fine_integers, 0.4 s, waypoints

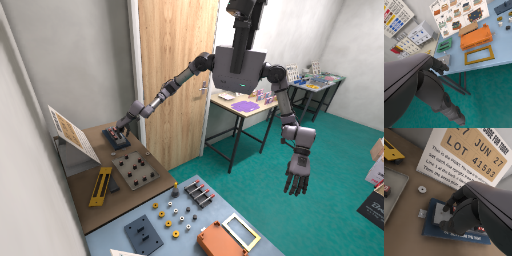R 410 -611 84, 1 0 -100, 71 -71 1, 10, tips 15 28 125, 22 64 126, 5 43 74, -11 40 66, -27 37 59. L 487 386 198, 0 0 -100, -100 0 0, 96, tips 15 12 123, 26 -105 124, 5 -106 125, -16 -106 122, -40 -102 103. Base. Camera 1214 162 795, -81 -29 -51, -38 92 8
40966,-61062,8354,28969,11993,63,1045,1475,2829,12488,2197,6418,12608,500,4330,7385,-1134,4039,6576,-2701,3744,5930,48671,38570,19803,-22217,22201,8,9600,1502,1198,12309,2592,-10543,12444,500,-10619,12530,-1612,-10634,12168,-3972,-10202,10318,0,0,0

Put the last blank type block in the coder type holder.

47666,-47708,8229,28923,12261,0,1047,1486,2838,12489,2177,6414,12609,500,4396,7327,-1151,4037,6588,-2713,3771,5900,48677,38596,19836,-22223,22207,-16,9600,1500,1194,12310,2592,-10540,12445,500,-10616,12531,-1612,-10633,12168,-3972,-10201,10319,-4,5,-1
